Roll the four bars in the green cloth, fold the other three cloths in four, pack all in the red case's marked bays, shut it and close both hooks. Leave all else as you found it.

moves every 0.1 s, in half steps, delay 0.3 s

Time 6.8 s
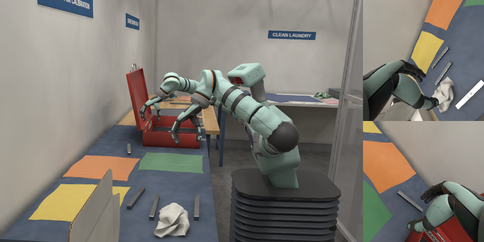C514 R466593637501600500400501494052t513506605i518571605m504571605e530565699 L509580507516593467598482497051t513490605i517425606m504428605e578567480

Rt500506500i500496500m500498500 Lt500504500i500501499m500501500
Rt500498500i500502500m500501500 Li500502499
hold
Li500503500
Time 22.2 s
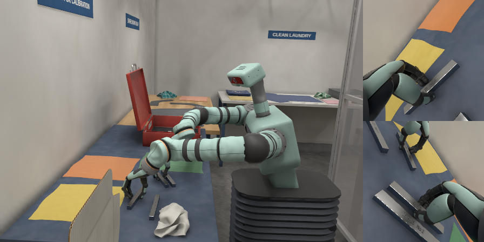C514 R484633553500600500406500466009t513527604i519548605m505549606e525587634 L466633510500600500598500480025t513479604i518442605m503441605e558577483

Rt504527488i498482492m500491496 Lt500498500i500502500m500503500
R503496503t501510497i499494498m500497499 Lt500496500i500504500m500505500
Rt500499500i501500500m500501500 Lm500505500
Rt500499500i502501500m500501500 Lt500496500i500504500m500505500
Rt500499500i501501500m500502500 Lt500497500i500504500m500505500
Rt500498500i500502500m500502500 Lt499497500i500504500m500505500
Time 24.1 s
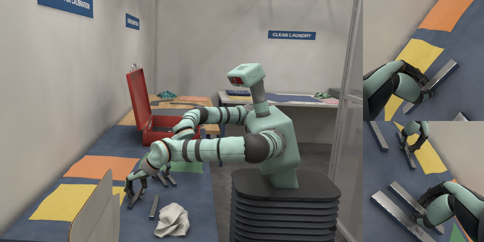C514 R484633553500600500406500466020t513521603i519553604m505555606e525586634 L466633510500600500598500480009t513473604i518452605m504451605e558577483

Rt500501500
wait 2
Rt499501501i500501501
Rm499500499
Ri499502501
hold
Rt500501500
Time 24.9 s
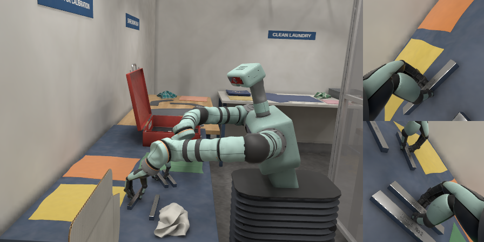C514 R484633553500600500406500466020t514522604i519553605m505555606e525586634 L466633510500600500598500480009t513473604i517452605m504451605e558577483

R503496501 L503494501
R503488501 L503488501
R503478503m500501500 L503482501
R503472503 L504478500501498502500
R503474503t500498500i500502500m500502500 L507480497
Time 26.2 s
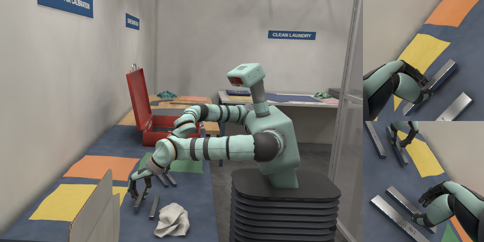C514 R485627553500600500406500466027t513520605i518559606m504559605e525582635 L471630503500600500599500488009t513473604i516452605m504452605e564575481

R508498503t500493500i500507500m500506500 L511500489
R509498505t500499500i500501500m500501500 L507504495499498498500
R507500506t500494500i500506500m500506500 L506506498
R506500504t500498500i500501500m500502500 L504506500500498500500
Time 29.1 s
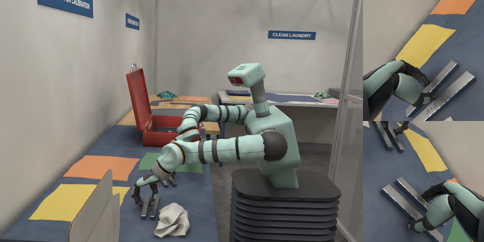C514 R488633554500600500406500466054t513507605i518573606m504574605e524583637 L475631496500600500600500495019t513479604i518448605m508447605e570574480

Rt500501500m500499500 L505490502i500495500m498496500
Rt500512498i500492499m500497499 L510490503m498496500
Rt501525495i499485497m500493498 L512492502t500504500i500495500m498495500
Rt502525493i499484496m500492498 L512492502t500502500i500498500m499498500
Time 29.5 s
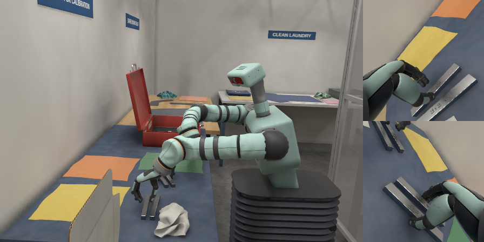C514 R488633554500600500406500466045t513511605i518568606m504569605e524583637 L475628496500600500600500495022t512479604i518445605m506444605e571573480

Rt502524491i499483495m500492498 L509494501t500506500i500494500m500494500
Rt502519493m500496499 L507496501500498500500t500502500i500498500m500498500
Rt502519493i500484496m500496499 L507496501t501507500i500494500m500494500
L507498501t501502500i500499500m500499500
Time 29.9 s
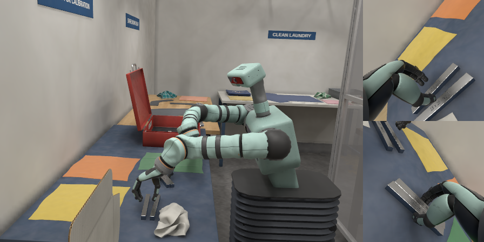C514 R488633554500600500406500466026t513523603i517561605m504563604e524583637 L477627496500600500600500495031t512482605i518439605m503439605e572573479

L508500503t500506500i500494500m500494500
Rt502518493 L508500503t500501500i500499500m500499500
Rt502519493 L507498501t500506500i500493500m500494500
Rt503522491i500482495m500494499 L504498500t500506500m500494500
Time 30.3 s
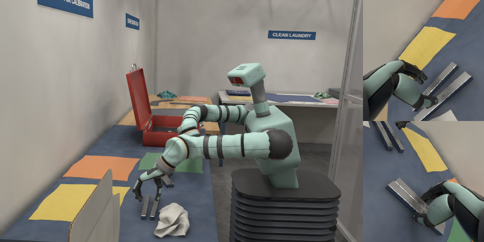C514 R488633554500600500406500466025t513524603i517561605m504562604e524583637 L478627495500600500600500496041t513487605i518434605m504434606e573572479

Rt503529487i499475491m500487497 Li500495500
Rt503530487i499474491 L503498503
Rm500487497
hold
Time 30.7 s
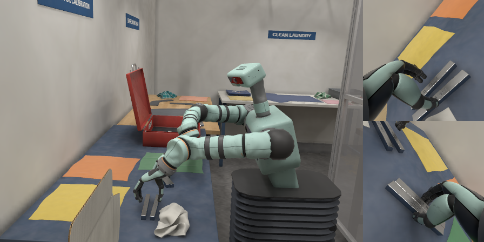C514 R488633554500600500406500466025t513524603i518561605m504562604e524583637 L479627495500600500600500496051t513492605i518429605m504429606e574572479

Rt504532486
hold
Rm501489496
hold
hold
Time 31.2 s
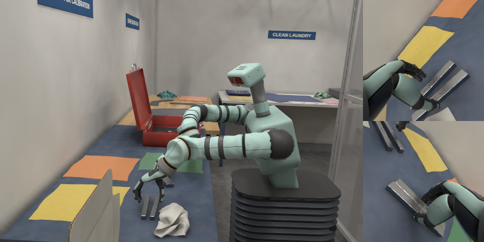C514 R488633554500600500406500466024t512523604i516559605m502560604e524583637 L479628495500600500600500496056t513495605i518427605m503426606e574572479

hold
hold
hold
hold
hold
hold
hold
hold
Rm500488496
hold
hold
Rt504532486
hold
Ri501476492
hold
hold
Ri501476491m501488495
Rt503531486
hold
R503496503
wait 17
R503486503 L503502501i500501500
R504474505 L503510501t500499500m500501500
R505464507m501488495 L501514502t500496500i500503500m500502500
R506462509 L501516504t500499500i500501500m500501500
R506468509500502500500 L503512503t500496500i500503500m500502500
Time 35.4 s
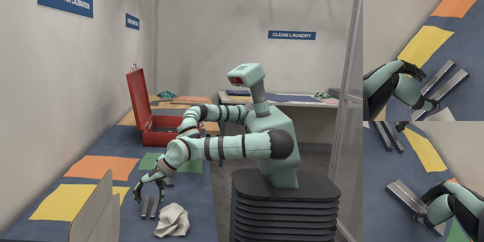C514 R488632554500600500406500466024t512523604i517559605m503560604e524583637 L479629495500600500600500496056t513495605i518427605m503426606e574572479

R506474509 L503508501t500501500i500499500m500500499
R508482514500504500500 L503504501
R512490523500506500500
R516494535500506500500
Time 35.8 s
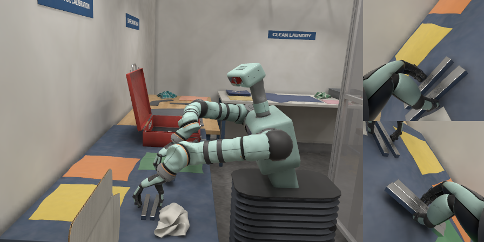C514 R489626556500600500406500467024t512523604i517559605m503560604e524579638 L479632495500600500600500496051t513492605i518429605m504428606e574573479

R518494545500508500500 Lt500499500i500501500m500502501
R521494552500512500500 Lt500494500i500505500
R524494559502514499500 Lt500499500i500502500
R524494566502514499500 Lt500497500i500503500m500501500
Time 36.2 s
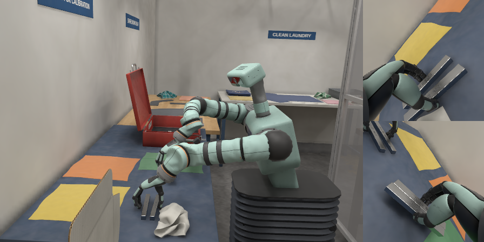C514 R491625561500600500404500471024t512523604i517559605m503560604e523576642 L479633495500600500600500496053t513493605i518428605m504428605e573573479

R525494568500516500500e492492551 Lt501487498i500508499m500505499
R526494569500516500500m500487494 Lt502474495i500517498m500510498
R526496571502516499500 Lt502472493i499517497m500510498
R526496569502516499500 Li499514496m500507498
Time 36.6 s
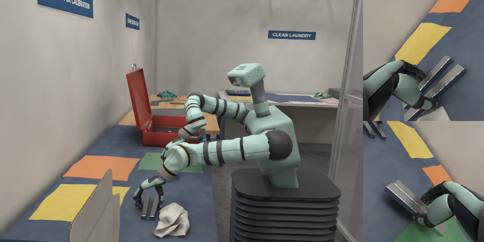C514 R496626574500600500402500481024t512523604i517559605m503560604e521573653 L479633495500600500600500496048t513491605i518432605m504430605e573573479

R524494566502516499500i500477492m501488495 Lt499506501i500498500m500498501
R524494559502514499500 Lt500500501i500503500m500499501
R521496552502512499500 Lt501491498i500509499m500502500
R517496543501510497500 L505496502t502478493i500516496m500507498
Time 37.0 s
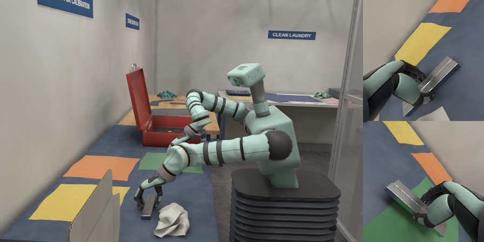C514 R501626589499600499400499493024t512523604i517558605m502559604e520570664 L479633495500600500600500496025t513477603i517439604m504438604e573573479

R513496533501510497500 Lt502475491i500518495m500508498
R510500526502508499500 Lt503473489i499521493m500509498
R508506520500506500500t503532486i501477491e497512510 Lt503475490i499520494m500508498
R506512515500504500500e495518509 Lt503474489i499521493
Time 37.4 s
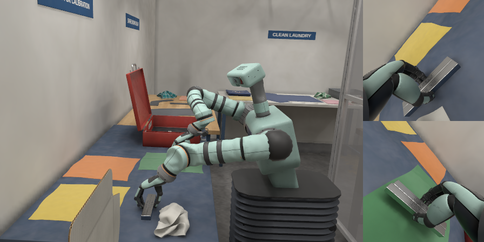C514 R504626599500600500400500501024t512523604i516558605m503559604e521567672 L479633495500600500600500496025t513476603i518439605m503439604e573573479

R507514512 Lt503475490i500520494
R506514510500502500500i498479492 Lt503474489i500521494
R506512509500504500500t505533486i497480493 Lt503471487i500523492m501509497
R505504507 Lm501510497
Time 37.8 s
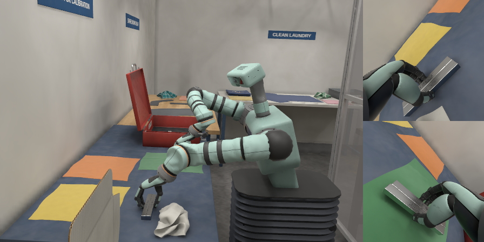C514 R505629603500600500400500505024t511522604i520558605m503559604e521569675 L479633496500600500600500496024t513476604i517440605m503439604e574573479

Lt503471486
Ri500478492
Ri500478492
hold
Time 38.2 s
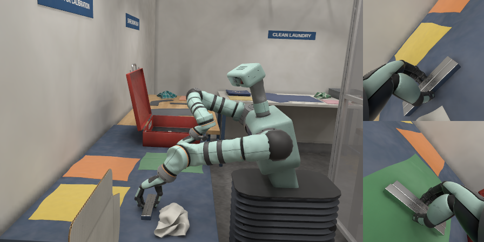C514 R506632605500600500400500507024t511522604i517558605m503559604e521570675 L479633495500600500600500496024t513476604i519440605m504439604e574573479

Rt505533485i498480492
hold
Ri498479492
hold
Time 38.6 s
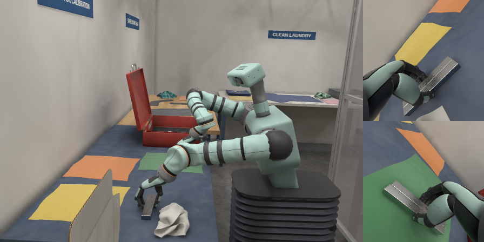C514 R506632605500600500400500507024t511522604i519558605m503559604e521570675 L479633495500600500600500496024t513476603i519440605m504439604e574573479

Rt506533485 Lt504471487
hold
hold
hold
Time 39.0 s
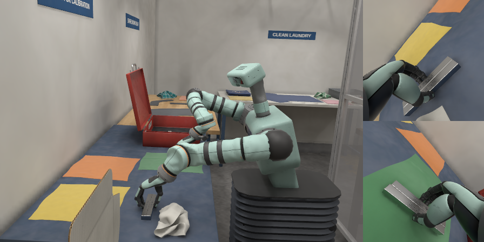C514 R506632605500600500400500507024t512522604i519557605m503559604e521570675 L479633495500600500600500496024t513476603i519440605m504439604e574573479

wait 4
Li498523491
hold
hold
Li499523492
hold
hold
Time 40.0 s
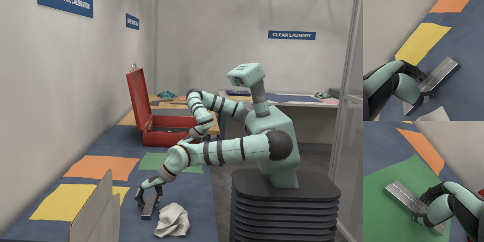C514 R506632605500600500400500507024t513522604i519558605m503559603e521570675 L479633495500600500600500496024t513476603i517440605m504439604e574573479

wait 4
R501496502
R501496502500504500500
R501498502500506500500
R500498500501506502500
R500498500m501488495
R501496502500504500500
R503496501t505533485
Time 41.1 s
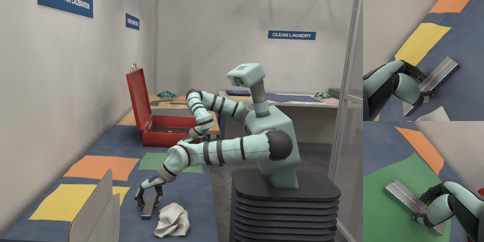C514 R506633605501600500400501510024t513522604i519558605m503559603e520570675 L479633495500600500600500496024t513476603i517440605m504439604e574573479

hold
hold
hold
Rt505533485
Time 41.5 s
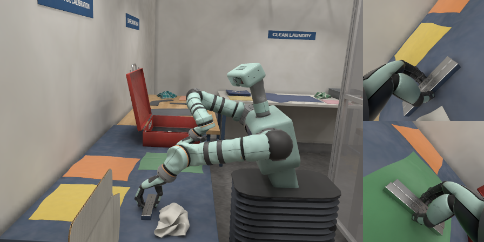C514 R505633604500600500401500512024t513522604i519558605m504559603e520570673 L479633495500600500600500496024t513476603i517440605m504439604e574573479

Ri498479492
Rt505530488i498481493m500489495
Rt502515496i499491498m500495498
Rt499500500i501500500m500501500
Rt499499500i501501500
Rt499498500i501501500m500502500
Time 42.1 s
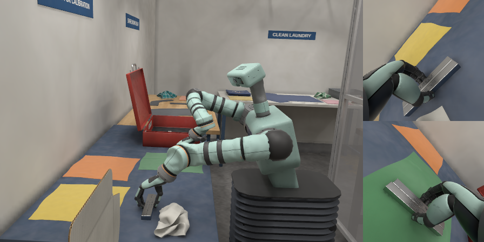C514 R505633604500600500401500512024t514522604i518558605m504559603e520570673 L479633495500600500600500496024t513476603i517440605m504439604e574573479

Rt500498500i500501500m500502500
Rt500497500i500503500m500504500
Rt500492500i499507500m500506501
Rt500494500i499505500
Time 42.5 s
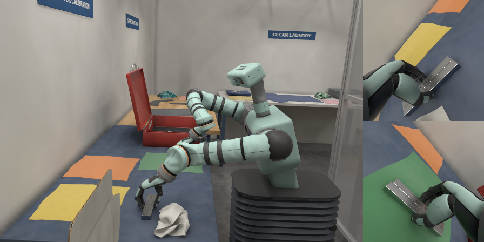C514 R505633604500600500401500512029t513519605i519560605m504561604e520570673 L479633495500600500600500496024t513476603i517440605m504439604e573573479

Rm499502501
Rt500499500i499500500m499499501
hold
hold
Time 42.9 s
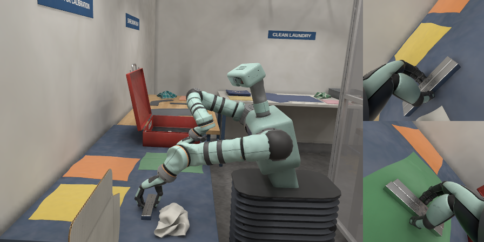C514 R505633604500600500401500512040t513513605i519565605m504566604e520570673 L479633495500600500600500496024t513476603i517440605m504439604e573573479

hold
hold
hold
hold
hold
hold
Lt503471487
hold
Lm499509497
hold
Lm500509497
Lt504471487
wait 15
Lt503471487
hold
hold
R503484503 L503484503
R502468506498498501500 L505474507
R504458505498496501500 L504464511
R506454509500496500500 L506460515
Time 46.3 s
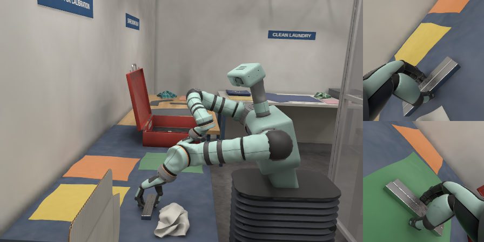C514 R505633604500600500401500512041t513512605i518565605m503566605e520570673 L479633496500600500600500496024t513476603i517440605m503439604e573573479

R507452519500494500500 L507464517
R510450530500492500500 L507472517
R513448544500490500500 L506480521
R518446555500488500500e525484568 L507486527
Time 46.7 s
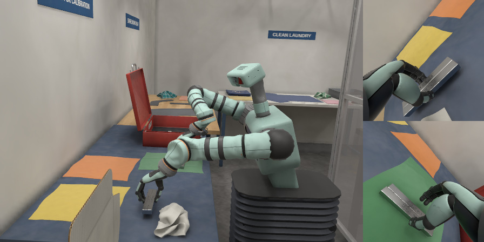C514 R506625605500600500401500510041t513512605i518565605m503565605e522566676 L480628497500600500600500496024t513476603i517440605m503439604e575572479

R521452563500488500500e529490572 L510488537
R520462565502490499500e532494574 L513488544
R518472566502490499500 L516490552
R518478566500490500500 L517490560
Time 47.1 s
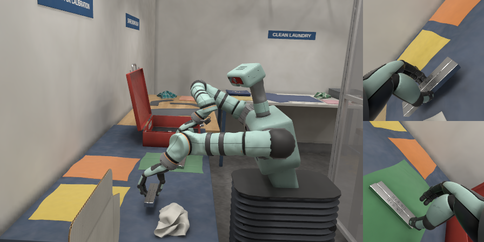C514 R508614614500600500400500502041t513512605i518565605m503565605e527560688 L481625501500600500600500496024t513476603i517440605m503439604e575572479

R517482571500492500500 L518490566
R517484575502492499500 L520490572
R518486572502492499500 L522490575
R516488567501492497500 L523490579
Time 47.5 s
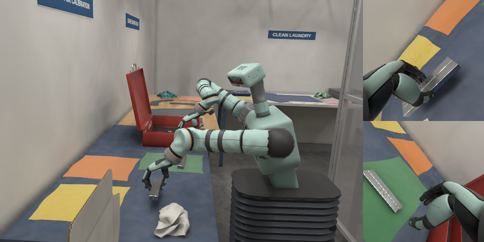C514 R512608628499600499400499494041t513512605i518565605m503565605e536560705 L484624512500600500600500496024t513476603i517440605m503439604e574572479

R512490558499494498500 L525492583e459500510
R512492545500496500500 L524492587e448498516
R509492527 L523492590500502500500
L525494589
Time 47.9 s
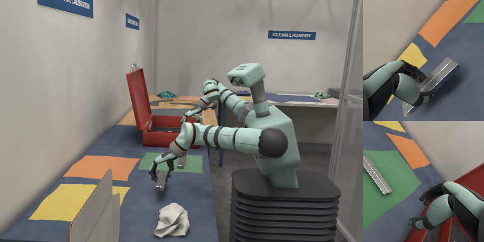C514 R515605643500600500401500488041t513512605i518565605m503565605e549562721 L488623528500600500600500496024t513476603i517440605m503439604e569572480

L524492587
L524492587i500524491
L525492589
R503498503500498500500 L524492587
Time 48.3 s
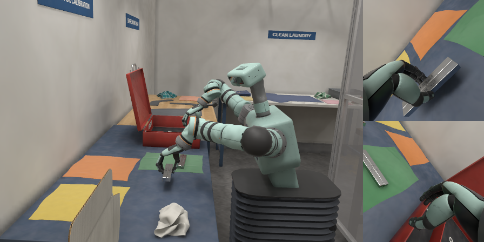C514 R516604649500600500401500486041t513512605i518565605m503565605e556563726 L493623548500600500600500495024t513476603i517440605m503439604e558572484

L523494584e431486560
L524494581500502500500i499523491
L522492577t504471487
L520492572
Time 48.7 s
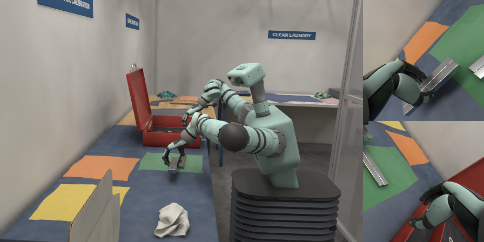C514 R516604649500600500401500486041t513512605i518565605m503565605e556563726 L497623564500600500600500495024t513476603i518440605m504439604e542572494

L517494564i498523492
L517494558
L514494551
L512494545
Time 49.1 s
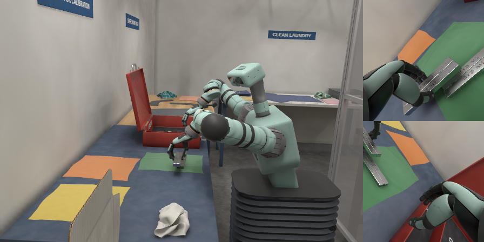C514 R516604650500600500401500485041t513512605i518565605m503565605e556563726 L502622584500600499600500495024t513476603i519440605m504439604e529568508

L510496537i500524491
L511502532
L507506529
L506508526
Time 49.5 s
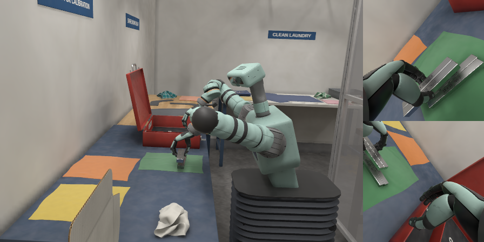C514 R516605650500600500401500485041t513512605i518565605m503565605e556563726 L504622595500600499600500495024t513476603i517440605m503439604e523565521

L506508521
L507504517
L506500509
L503496501
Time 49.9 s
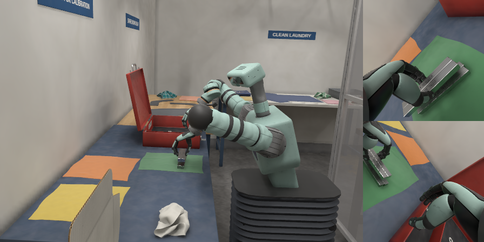C514 R516605650500600500401500485041t513512605i518565605m503565605e556563726 L506625602500600499600500494024t513476603i517440605m503439604e520565528

hold
hold
hold
hold
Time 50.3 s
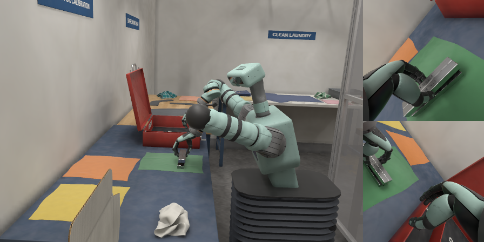C514 R516605650500600500401500485041t513512605i518565605m503565605e556563726 L506627605500600500600500494024t513476603i517440605m503439604e519566531

R503496497
hold
R501498497
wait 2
R504496499
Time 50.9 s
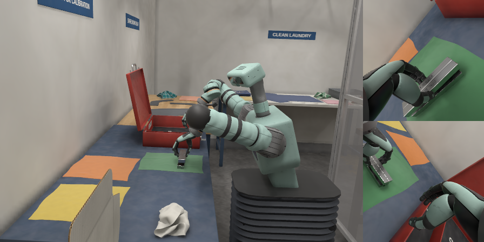C514 R516604649500600500401500485041t513512605i518565605m503565605e556563726 L506627605500600500600500494024t513476603i517440605m503439604e519566531

Lt503471487
hold
hold
hold
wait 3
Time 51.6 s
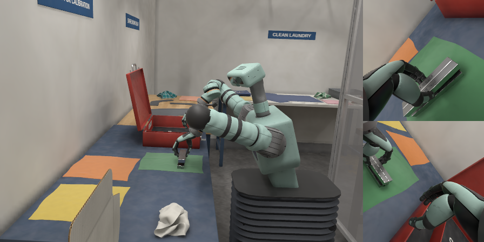C514 R516605649500600500401500485041t513512605i518565605m503565605e555563726 L506627605500600500600500494024t513476603i517440605m503439604e519566531

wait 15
L504496499501502502500
L503500497
L501502497500502500500
L501504497500504500500
L503504497500504500500
L503502497
L502498499500502500500
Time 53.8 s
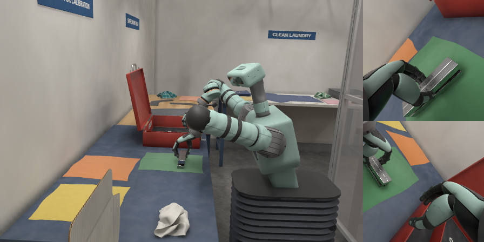C514 R516605649500600500401500485041t513512605i518565605m503565605e555563726 L506628604500600500600500493024t513476603i517440605m503439604e518567530

hold
L504494499
hold
hold
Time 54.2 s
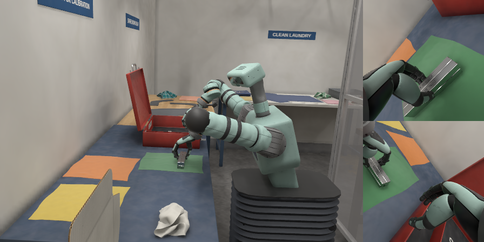C514 R516605649500600500401500485041t513512605i518565605m503565605e555563726 L506629604500600500600500491024t513476603i517440605m503439604e518568530

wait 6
Lt502480493i501516495m500506498
Lt500495499i500504499m500501500
Lt500501500i500499500m500499500
Lt500501500i499498500m500498500
Lt500501500i499498500m500498500
Lt500502500i499498500m500498500
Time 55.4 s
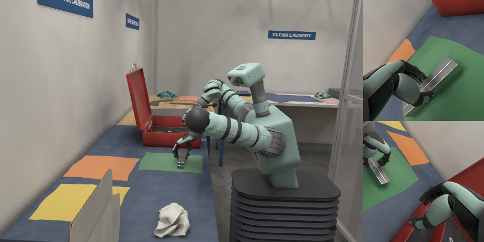C514 R516605649500600500401500485041t513512605i518565605m503565605e555563726 L506629604500600500600500491025t513477604i518440605m503439604e518568530

Lt500509500i500494500m500494500
Li501494500m500495500
Li501497500m500498500
Li501501500
